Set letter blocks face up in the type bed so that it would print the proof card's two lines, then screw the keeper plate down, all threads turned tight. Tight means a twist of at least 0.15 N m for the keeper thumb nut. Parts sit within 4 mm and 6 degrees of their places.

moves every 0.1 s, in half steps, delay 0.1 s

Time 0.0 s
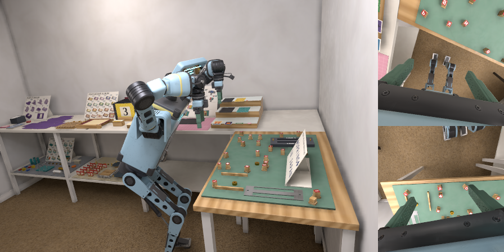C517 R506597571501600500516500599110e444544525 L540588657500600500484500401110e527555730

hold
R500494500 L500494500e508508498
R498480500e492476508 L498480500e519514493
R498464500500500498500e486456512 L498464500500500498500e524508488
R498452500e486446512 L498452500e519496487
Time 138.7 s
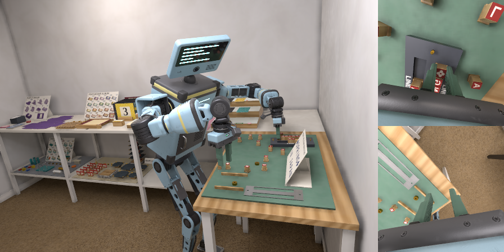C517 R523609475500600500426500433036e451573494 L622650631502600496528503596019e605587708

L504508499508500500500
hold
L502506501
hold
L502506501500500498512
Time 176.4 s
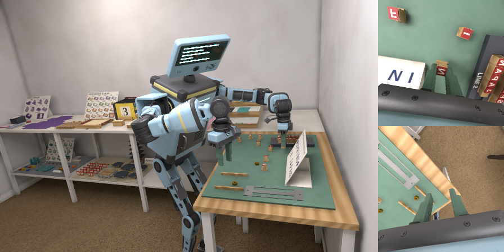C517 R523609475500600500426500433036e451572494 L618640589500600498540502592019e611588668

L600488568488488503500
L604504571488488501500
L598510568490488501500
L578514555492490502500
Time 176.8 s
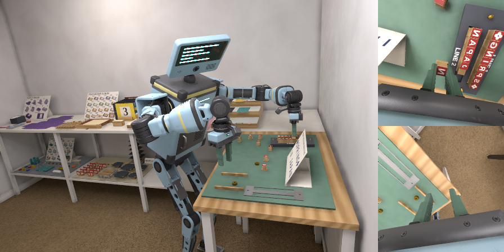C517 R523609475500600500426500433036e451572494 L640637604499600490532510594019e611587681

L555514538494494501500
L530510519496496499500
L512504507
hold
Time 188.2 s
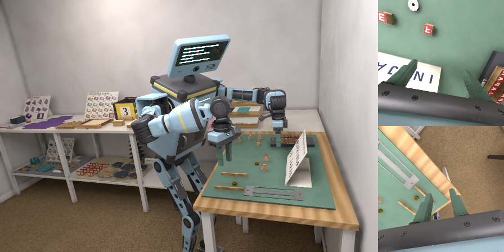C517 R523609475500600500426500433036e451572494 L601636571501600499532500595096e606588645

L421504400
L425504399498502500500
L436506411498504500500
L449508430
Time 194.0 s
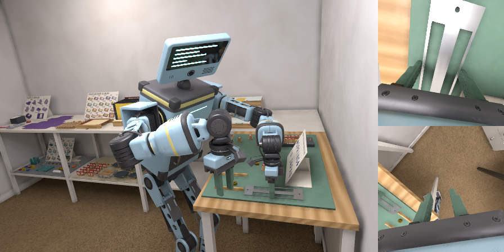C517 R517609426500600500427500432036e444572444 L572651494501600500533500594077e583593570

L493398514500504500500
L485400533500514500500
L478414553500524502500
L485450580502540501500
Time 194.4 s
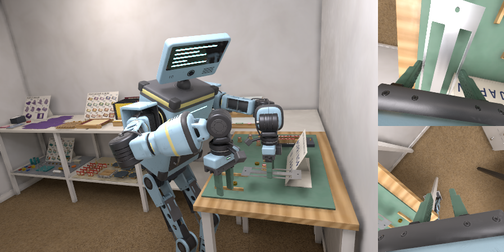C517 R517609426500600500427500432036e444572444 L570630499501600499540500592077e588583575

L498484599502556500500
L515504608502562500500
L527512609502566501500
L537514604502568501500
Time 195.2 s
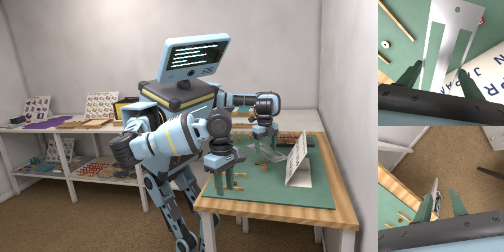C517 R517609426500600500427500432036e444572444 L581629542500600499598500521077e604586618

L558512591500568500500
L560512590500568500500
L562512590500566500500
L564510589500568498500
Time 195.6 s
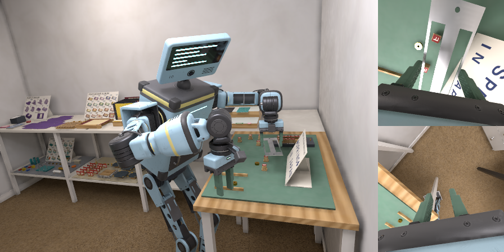C517 R517609426500600500427500432036e444572444 L594632563500600499595500470077e603585642

L563510587500568498500e475484591
L565510587502568500500e473482583
L567512586502568500500e470486576
L565512587500568500500
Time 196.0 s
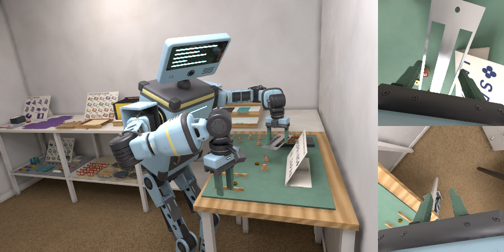C517 R517609426500600500427500432036e444572444 L608634582500600500568500427077e597582661

L567510586500568498500
L567514586500568498500
L567516584500566498500
L567524584500566500500
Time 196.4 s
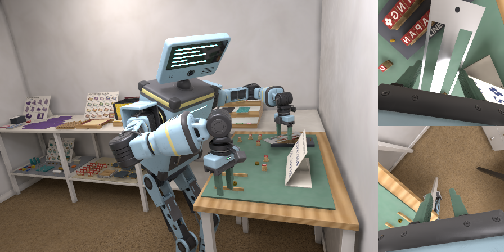C517 R517609426500600500427500432036e444572444 L623637601500600499524499403077e590580673

L562528581502564500500
L552524569501556498500
L542518553500542498500
L524510531500524498500
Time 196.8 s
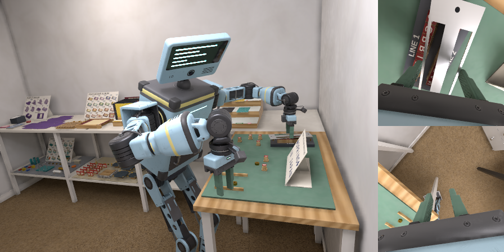C517 R517609426500600500427500432036e444572444 L635642617499600499480499402077e587580677

L509506512502512500500
L502502501
hold
hold
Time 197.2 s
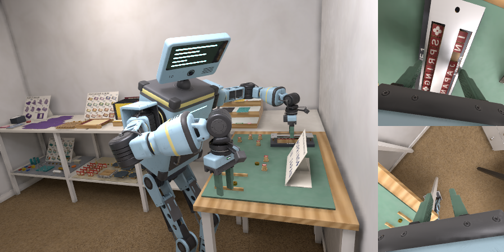C517 R517609426500600500427500432036e444572444 L638644620499600500472500404077e587580677

L500504500500500502500
L498510500501500504500
L498512500501500504500
L500510500
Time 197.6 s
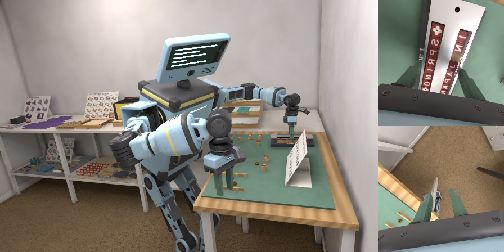C517 R517609426500600500427500432036e444572444 L637646620497600501472500404077e587581676

L500510500500500498500
L498508500499500494500
L500506500
L502504500
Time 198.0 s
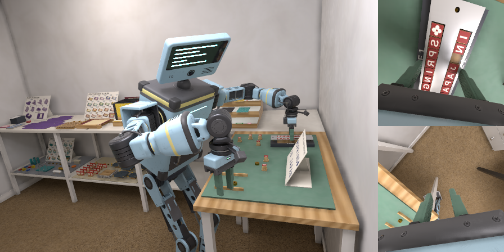C517 R517609426500600500427500432036e444572444 L637647620500600500472500404077e587581677

hold
hold
hold
L500504500
L500508500
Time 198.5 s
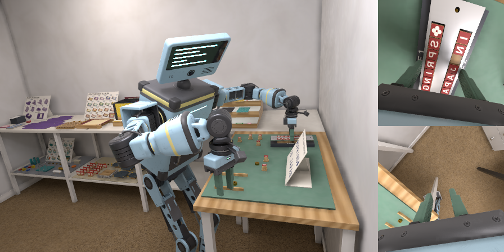C517 R517609426500600500427500432036e444572444 L637648620500600500472500404077e587581677

L500510500
L500506500
L500504500
hold
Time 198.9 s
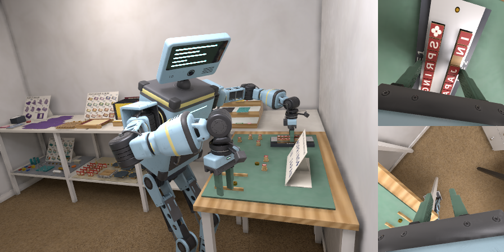C517 R517609426500600500427500432036e444572444 L638650620500600500472500404077e587581677

hold
hold
L500506500
L500512500
L500514500
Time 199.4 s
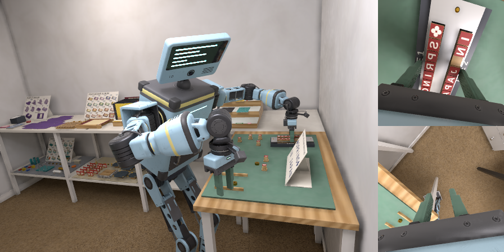C517 R517609426500600500427500432036e444572444 L638651620499600500472500404077e587582676

L500510500
hold
L500506500498500500500
hold
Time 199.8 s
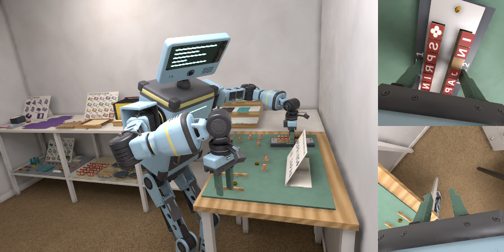C517 R517609426500600500427500432036e444572444 L638652620500600500472500404077e587582676

hold
L500508500498500500513
hold
hold
hold
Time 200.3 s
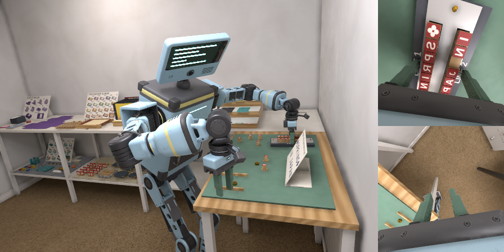C517 R516609425500600500426500432036e444572444 L637652619500600500472500404089e587582676

L501506506
L501504506
L502484508
L500446506
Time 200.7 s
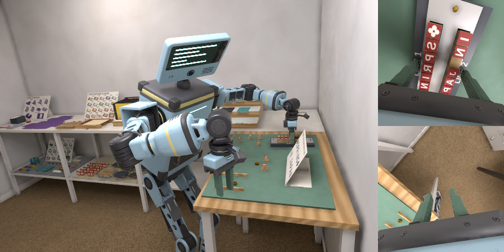C517 R517609426500600500427500432036e444572444 L638651620499600500472500404090e587582677

L484424487498480500460
L458432463500446500460
L440456449500424502460
L437480446500416502469
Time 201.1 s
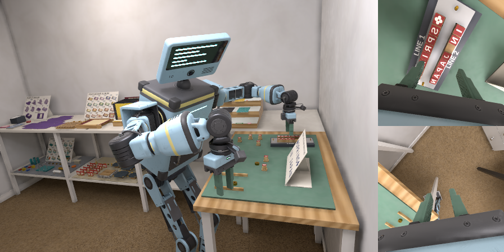C517 R517609426500600500427500432036e444572444 L630637614500600500506500400054e586579678

L437496448500416502500
L437502448500416502500e513500484
L437500446500416502500e517498477
L437500446500416500500
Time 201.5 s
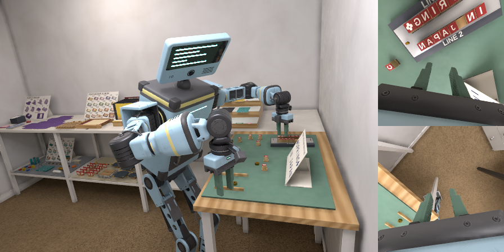C517 R517609426500600500427500432036e444572444 L616636602500600500564500423038e589579674

L437500446500416500500
L437502448499416502500
L440500449499418502500
L440500449500418502500
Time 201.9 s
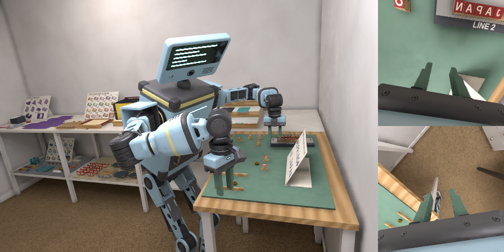C517 R517609426500600500427500432036e444572444 L602636591500600500597500476038e593582667

L440500449500418502500
L440502449500418502500e525510450
L440504449500420500500
L439508447500420500500
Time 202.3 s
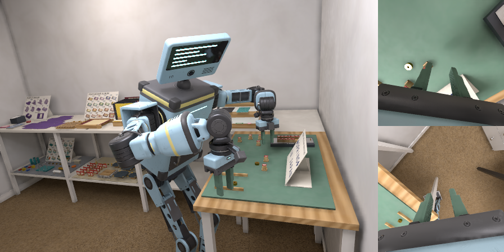C517 R517609426500600500427500432036e444572444 L589637579500600500593500536038e599585656

L437518448500418502500
L440526449500418502500
L445526454500424500500
L453522460500436500500e508522440
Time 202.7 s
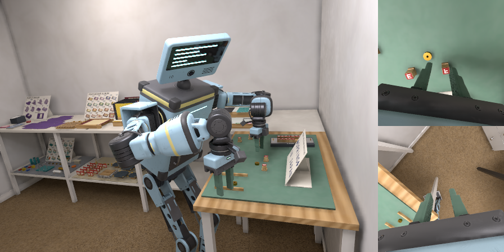C517 R517609426500600500427500432036e444572444 L576641568500600500556500583038e602591640

L469516475500458500500e504512460
L487506489
hold
hold
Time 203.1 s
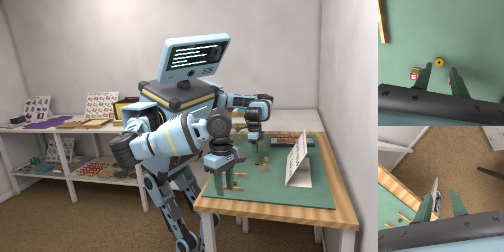C517 R517609426500600500427500432036e444572444 L572643565501600500540500592038e603593635

L505518497
L508538492500498500500
L504550493
L503550497
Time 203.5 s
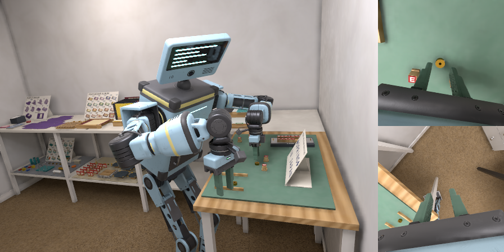C517 R517609426500600500427500432036e444572444 L573650564500600500539499592038e602596635

L502542500
L500530500
L498516500
hold
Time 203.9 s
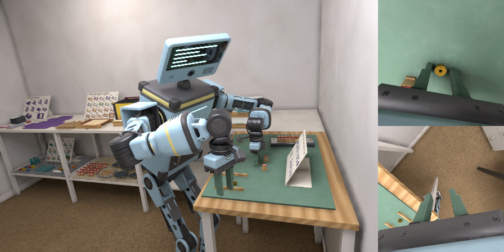C517 R517609426500600500427500432036e444572444 L573657563501600500539500592038e601600635

L500502500500500502497
L500502500500500502462
hold
hold
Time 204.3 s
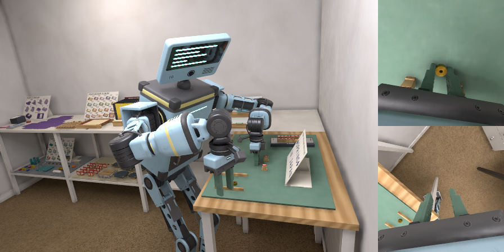C517 R517609426500600500427500432036e444572444 L573657564500600501540499592022e601599635

hold
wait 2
L500470500
L500434502
L507408513500488500500e509452512
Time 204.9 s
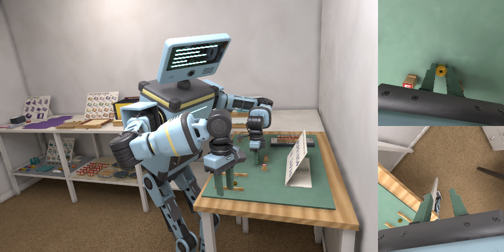C517 R517609426500600500427500432036e444572444 L573650564500600500539500592022e602597635

L518404529500472500500e506446532
L537438559500444500500e494460574
L555478589500416502500e476472611
L563496602500402502500e461474625
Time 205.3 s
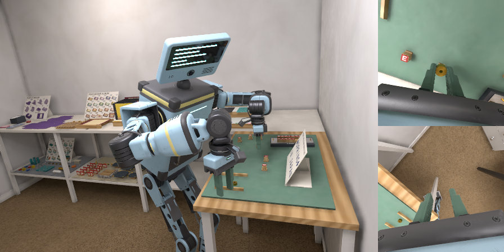C517 R517609426500600500427500432036e444573444 L581636576500600500499500600022e600588650

L563500602500400500500e450470620
L561500602502402500500
L560502600502402501500
L562500600500402500500
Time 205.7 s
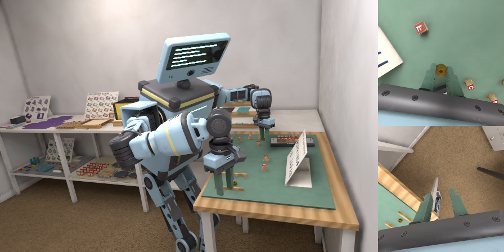C517 R517609426500600500427500432036e444572444 L594636598499600500431500572022e588581675

L565500601500402500500
L563506602500402500500
L559510595500408500500
L548514575502426500500
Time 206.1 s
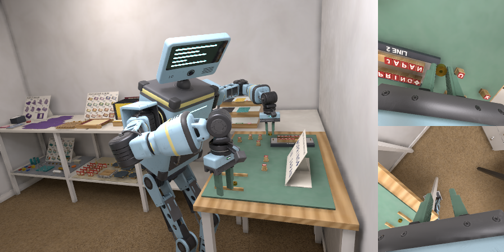C517 R517609426500600500427500432036e444572444 L608638620500600499400500506022e575573689

L532514552502450500500
L518510529500472500500
L507504511500488500500e497506503
L503500503
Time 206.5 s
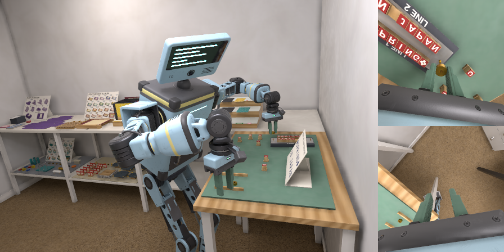C517 R517609426500600500427500432036e444572444 L612640628500600500402500481022e572572692

hold
hold
hold
L501522498500498500500
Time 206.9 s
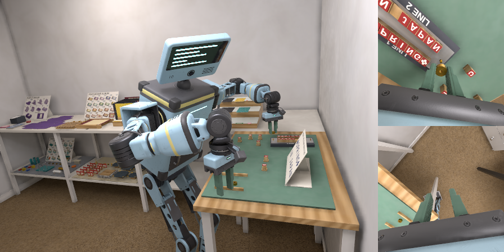C517 R517609426500600500427500432036e444572444 L613640628500600500402500481022e572572692

L503540495500494500500
L503540497
L502532500
L500522500
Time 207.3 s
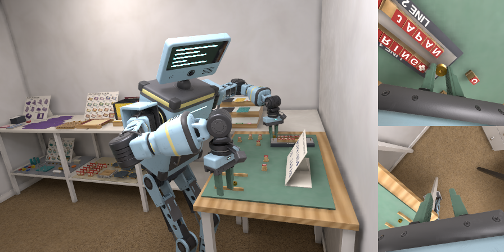C517 R517609426500600500427500432036e444572444 L613648627500600500402500478022e573573690

L500514500
L500512500
L500518500
L500522500
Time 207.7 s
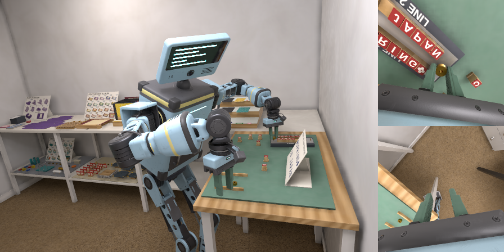C517 R516609426500600500427500432036e444572444 L613649627501600500402501478021e574574690

L499522502
L499522502
hold
L499522502500500502500
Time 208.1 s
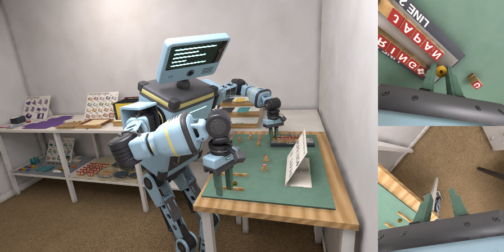C517 R516609426500600500427500432036e444572444 L613649627501600500402501478021e574574690

hold
L499520502
L497510503
L497498503
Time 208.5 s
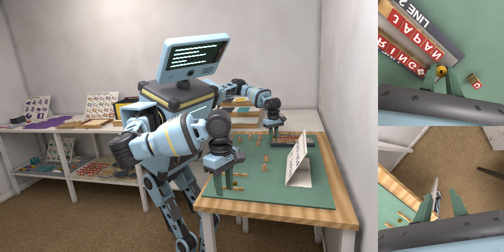C517 R516609426500600500427500432036e444572444 L613649627501600500402501478021e574574690

L497482503
L499466502
L500460500
L500464500
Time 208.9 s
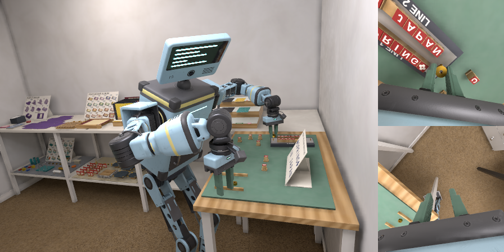C517 R517609426500600500427500432036e444572444 L613643627500600500402500478021e573573691

L500478500
L500494500
hold
hold
L500516500483500496500
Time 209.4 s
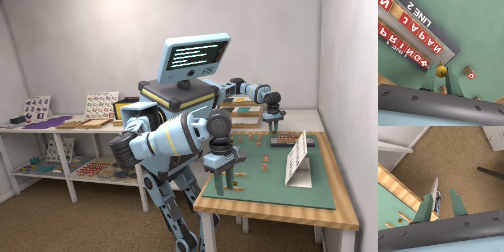C517 R517609426500600500427500432036e444572444 L613641627500600500402500478021e572572691

L498532500469500493500
L497536503476500494500
L500530502
L502522500
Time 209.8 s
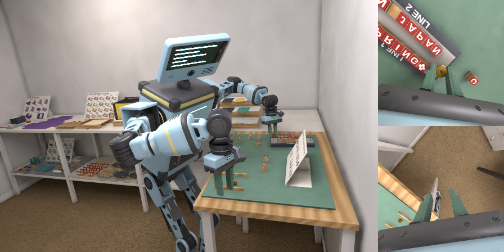C517 R517609426500600500427500432036e444572444 L613647627504599485402500478020e567570695

L502514500
L500510500
L498512500
L498516500
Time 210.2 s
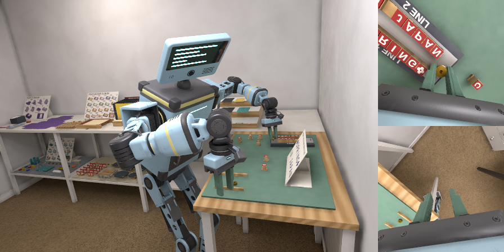C517 R517609426500600500427500432036e444572444 L613649627504599484402501478020e568570694

L498522500
hold
L502510500
hold
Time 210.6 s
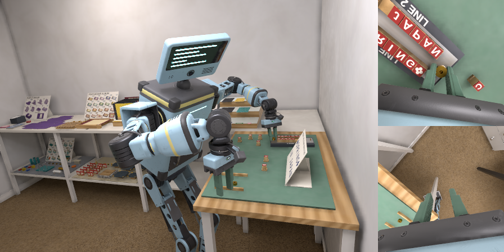C517 R516609426500600500427500432036e444572444 L613651627504599484402501478021e568570694

hold
L502498500
L502486500
L502472500
L500462500e489502507
